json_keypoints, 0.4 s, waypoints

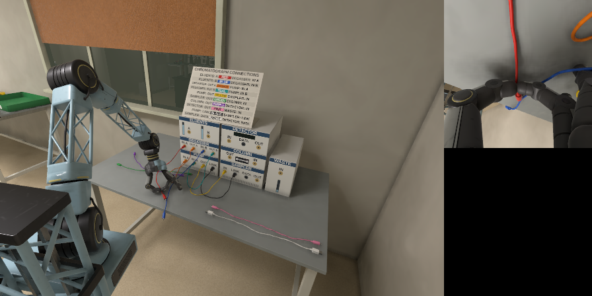R 565 -43 15, -26 -29 -92, 55 -83 10, 0, tips 0 -12 158, 30 100 174, 0 6 162, -30 94 176. Base. Camera -340 -492 774, 88 13 -45, 16 -99 4
{"arm": {"points": [596.0, -8.7, 126.2, 559.5, -34.7, 14.4, 570.4, -51.3, 16.5], "thumb": [0.0, -12.4, 158.2], "index": [30.3, 99.6, 174.0], "middle": [0.0, 6.1, 161.7], "ring": [-30.3, 94.2, 176.5]}, "base": [0.0, 0.0, 0.000]}

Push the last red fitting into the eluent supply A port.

{"arm": {"points": [597.0, -9.9, 122.9, 559.4, -34.3, 11.2, 570.6, -50.9, 12.9], "thumb": [0.0, 3.7, 147.2], "index": [30.3, 94.7, 176.5], "middle": [0.0, -20.0, 141.7], "ring": [-30.3, 94.6, 176.4]}, "base": [0.2, 0.0, 0.000]}
